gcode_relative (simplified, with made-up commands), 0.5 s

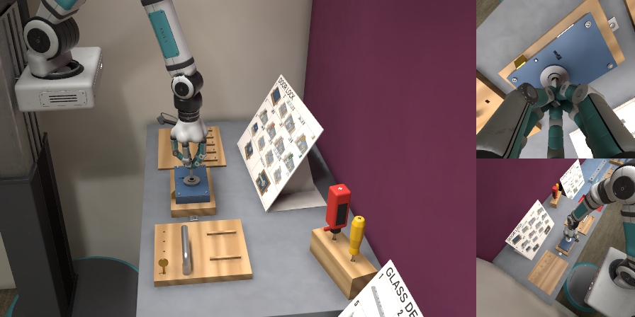R 425 -157 946, 1 1 -100, 100 -3 1, 4, tips 0 -9 146, 9 -3 146, 6 9 147, -6 8 146, -9 -3 147. Base. Camera 360 -1421 1713, 14 85 -51, 99 -15 2

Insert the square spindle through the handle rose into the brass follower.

G91 G1 X-0.4 Y-0.3 Z-11.5 A0.0 B0.0 C0.0 S16.8
M100 (middle) 0.2 -0.2 0.9
M100 (little) 0.9 0.3 -1.4
